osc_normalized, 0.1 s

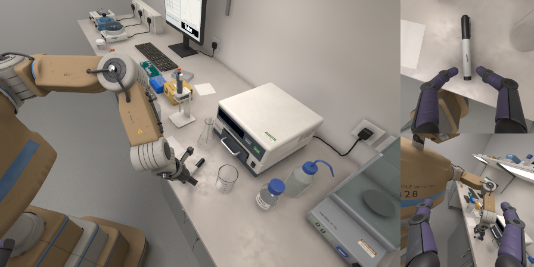R 347 -94 443, -48 87 -7, 78 46 42, 126, tips 0 -74 146, 0 74 147. L 476 300 32, 17 39 -91, 92 -40 0, 34, tips 0 25 146, 0 -25 147. Camera 569 -56 679, -10 67 -74, 97 22 6

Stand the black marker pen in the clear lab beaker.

[0.000, 0.000, 0.000, 0.000, 0.000, 0.000, -1.00, 0.000, 0.000, 0.000, 0.000, 0.000, 0.000, 0.002, 0.011, -0.020, 0.000, 0.000, 0.000, 0.47, 0.000, 0.000, 0.000, 0.000, 0.000, 0.000]
